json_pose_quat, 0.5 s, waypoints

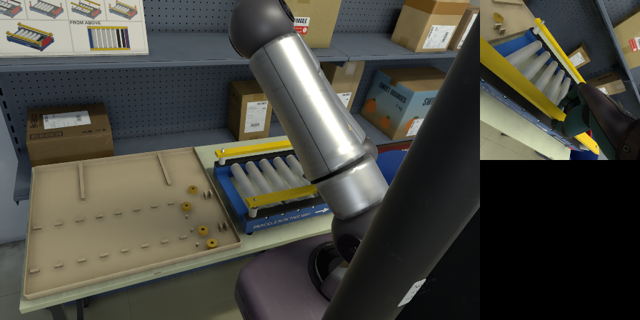R 382 -186 123, 3 -25 -97, 100 1 3, 11, tips 15 28 124, 15 62 125, 7 45 63, -10 42 56, -22 42 51. Base. Camera -157 358 710, 71 -38 -59, -39 -91 13
{"arm": {"position": [0.382, -0.186, 0.123], "rotation": [0.097, 0.700, 0.703, -0.079], "gripper": 0.011, "thumb": [0.015, 0.028, 0.124], "index": [0.015, 0.062, 0.125], "middle": [0.007, 0.045, 0.063], "ring": [-0.010, 0.042, 0.056], "little": [-0.022, 0.042, 0.051]}, "base": [0.000, 0.000, 0.000]}

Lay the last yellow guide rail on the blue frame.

{"arm": {"position": [0.380, -0.187, 0.121], "gripper": 0.000, "thumb": [0.017, 0.048, 0.117], "index": [0.018, 0.042, 0.118], "middle": [0.007, 0.045, 0.062], "little": [-0.021, 0.042, 0.051]}}
